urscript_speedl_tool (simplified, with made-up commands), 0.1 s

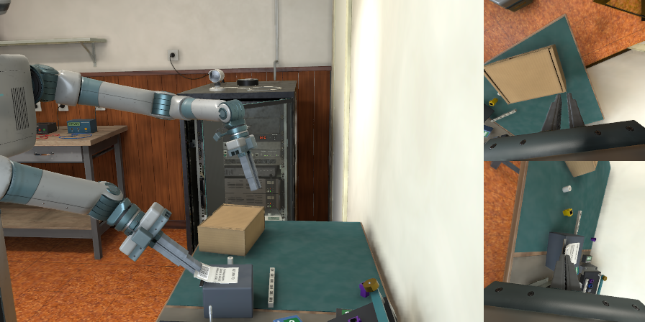R -122 470 970, 77 64 -2, 64 -77 -2, 1. L 32 416 1446, 28 94 -18, 42 5 91, 14. Base. Camera 1418, -1 22 97, 100 3 0

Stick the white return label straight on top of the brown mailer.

right: speedl(in_tool([0.000, 0.000, 0.000, 0.00, 0.00, 0.00]), a=5)
right: rq_move(255)
left: speedl(in_tool([-0.002, 0.002, 0.004, 0.00, 0.00, 0.00]), a=5)
left: rq_move(227)
set_base([0.000, 0.000, 0.00])
